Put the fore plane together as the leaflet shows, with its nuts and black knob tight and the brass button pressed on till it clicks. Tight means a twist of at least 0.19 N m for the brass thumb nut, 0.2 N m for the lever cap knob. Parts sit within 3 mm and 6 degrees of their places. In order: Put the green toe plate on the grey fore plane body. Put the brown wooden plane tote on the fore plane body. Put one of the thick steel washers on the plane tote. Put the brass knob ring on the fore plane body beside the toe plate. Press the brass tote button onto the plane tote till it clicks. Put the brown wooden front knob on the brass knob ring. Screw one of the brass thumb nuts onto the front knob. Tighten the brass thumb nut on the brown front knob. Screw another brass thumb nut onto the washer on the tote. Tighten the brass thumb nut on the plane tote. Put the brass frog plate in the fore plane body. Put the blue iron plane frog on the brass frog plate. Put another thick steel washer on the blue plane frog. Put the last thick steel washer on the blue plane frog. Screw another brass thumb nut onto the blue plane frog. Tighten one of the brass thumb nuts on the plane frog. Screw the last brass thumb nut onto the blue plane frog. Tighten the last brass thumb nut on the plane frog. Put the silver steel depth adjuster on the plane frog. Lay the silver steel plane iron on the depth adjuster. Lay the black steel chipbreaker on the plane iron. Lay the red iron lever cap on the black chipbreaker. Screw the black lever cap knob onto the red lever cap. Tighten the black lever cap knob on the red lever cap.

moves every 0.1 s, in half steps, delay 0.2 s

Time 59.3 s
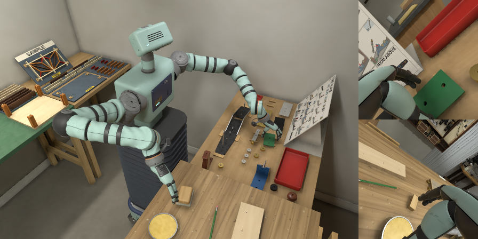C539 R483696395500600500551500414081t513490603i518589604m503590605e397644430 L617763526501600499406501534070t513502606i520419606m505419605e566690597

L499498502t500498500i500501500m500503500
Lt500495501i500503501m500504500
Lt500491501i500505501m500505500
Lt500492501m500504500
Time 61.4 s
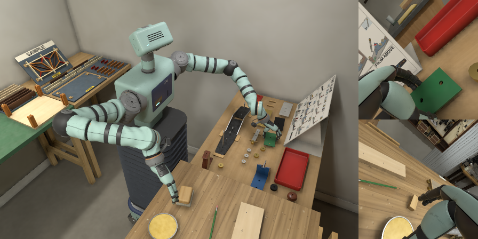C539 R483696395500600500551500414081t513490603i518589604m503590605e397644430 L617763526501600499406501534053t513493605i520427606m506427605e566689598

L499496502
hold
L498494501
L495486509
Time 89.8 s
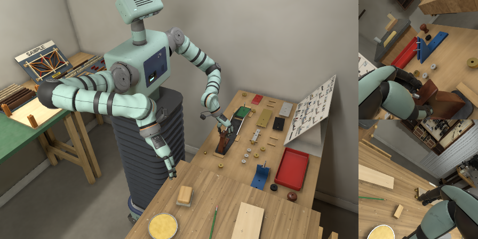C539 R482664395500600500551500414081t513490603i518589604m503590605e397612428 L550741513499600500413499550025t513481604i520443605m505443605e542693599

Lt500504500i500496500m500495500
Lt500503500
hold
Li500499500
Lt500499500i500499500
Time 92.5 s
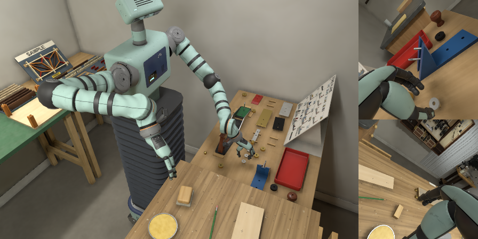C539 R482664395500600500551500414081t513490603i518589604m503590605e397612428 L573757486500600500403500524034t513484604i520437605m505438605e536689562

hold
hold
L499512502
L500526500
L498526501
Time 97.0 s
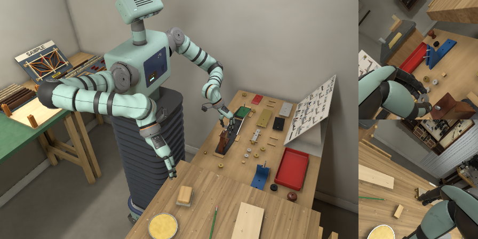C539 R482663395501600500551500414081t513490603i518589604m503590605e397612428 L550728514500600500412500548014t514475604i520449605m505448605e544691598

hold
Li500503499
hold
L498498501
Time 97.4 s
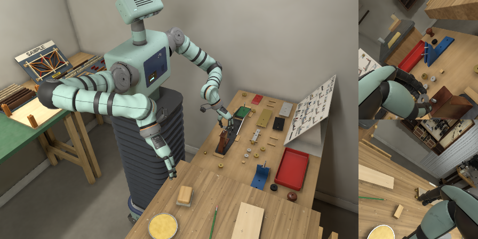C539 R483664395500600500551500414081t513490603i518589604m503590605e397612428 L550729514500600500412500548014t514476604i520449605m505448605e544691599

L495502496
L494506492498500499500
L495508495
L496510499
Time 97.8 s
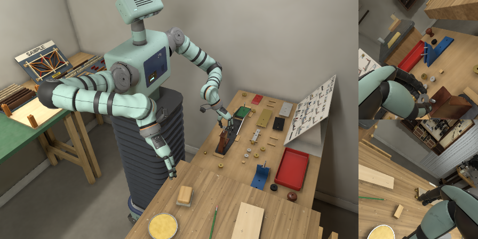C539 R482664395500600500551500414081t513490603i518589604m503590605e397612428 L549730513500600500412500548014t514476604i520449605m505448605e543692598

hold
L499500504
hold
hold
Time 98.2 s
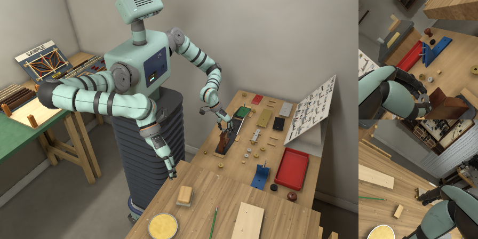C539 R482664395500600500551500414081t513490603i518589604m503590605e397612428 L549732512500600500412500548014t514476604i520449605m505448605e543693598

L499498502
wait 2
L501500504
L501502504
L499504502
L499504502e504494499
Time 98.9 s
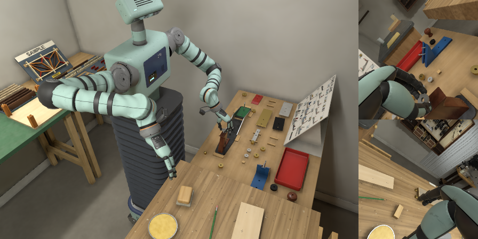C539 R482664395500600500551500414081t513490603i518589604m503590605e397612428 L549732512500600500412500548014t514476604i520449605m505448605e543693598

L499504504
L499504502t499493498m500504499
L499504502
hold
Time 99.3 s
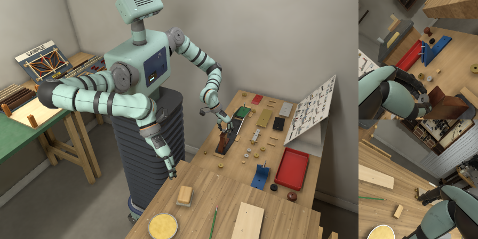C539 R482664395500600500551500414081t513490603i518589604m503590605e397612428 L549734512500600500412500548014t514476604i520449605m505448605e543692598

hold
hold
L499500504
L499502504t500495499i500502500m500504499
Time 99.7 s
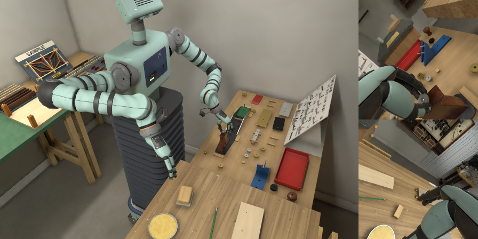C539 R482664395500600500551500414081t513490603i518589604m503590605e397612428 L549735512500600500412500548015t513475604i520449605m505447606e543692598

Lt500498500i500501500m500501500
Lt500501500i500499500m500499500
Lt500501500m500499500
Lt500502500i500498500m500498500
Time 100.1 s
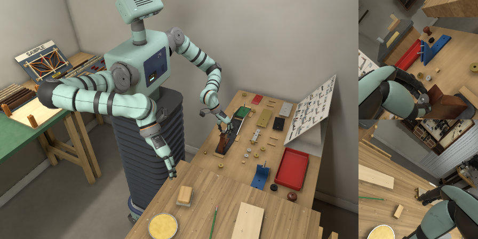C539 R482664395500600500551500414081t513490603i518589604m503590605e397612428 L549735512500600500412500548016t513476604i521449606m505447606e543692598

Lt500502500i500497500m500497500
Lt500506500i500492500m500493500
Lt500504500m500494499
hold
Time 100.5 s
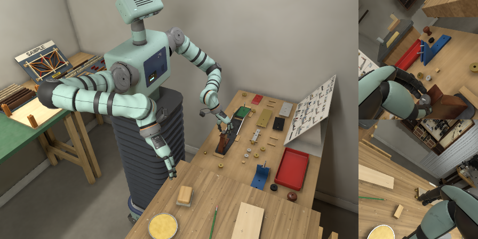C539 R482664395500600500551500414081t513490603i518589604m503590605e397612428 L549735512500600500412500548020t513478604i520446605m505444606e543692598

hold
hold
hold
L499484504
L502470507t500503500i500497500m500498500
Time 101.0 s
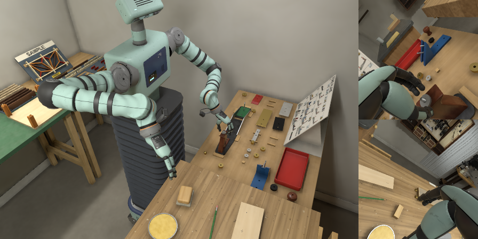C539 R482664395500600500551500414081t513490603i518589604m503590605e397612428 L549735512500600500412500548030t513482604i520440605m505439605e543692598

L511470528500494500500t500508500i500492500m500492500
L522476554500486500500
L534488578500476500500e501490563
L543500597500470500500e497486578
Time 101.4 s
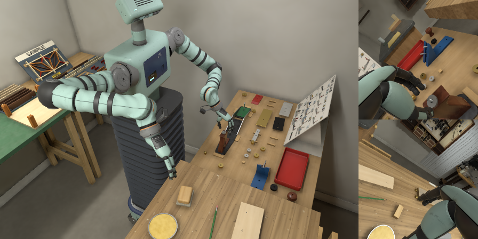C539 R482664395500600500551500414081t513490603i518589604m503590605e397612428 L551730516500600500411500545038t512486604i520435605m506435605e543691603

L546510609500468500500e490482587
L549516614500468500500
L549518614502466501500
L549518614502466501500
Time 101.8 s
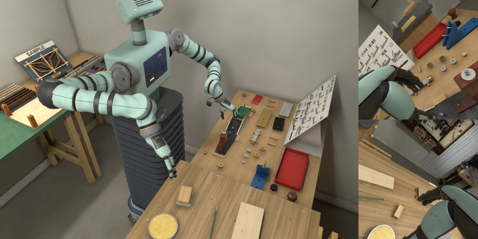C539 R483663395501600500551500414081t513490603i518589604m503590605e397612428 L560731538500600499403500524045t512490604i520432605m506431605e541687622

L549518614502466501500e481462574
L549518612501466498500e483456566
L547518611501468498500
L549518614502468501500
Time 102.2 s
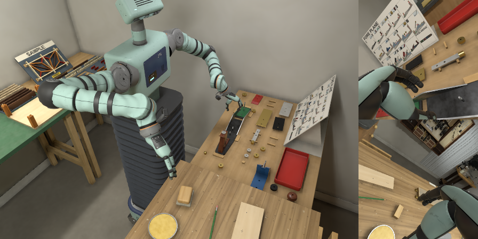C539 R482664395501600500551500414081t513490603i518589604m503590605e397612428 L572736566499600499400499495045t512490604i520432605m506431605e536679638

L549518614502466501500
L549518612501466498500
L547518611501466498500e488466528
L547518611502466499500
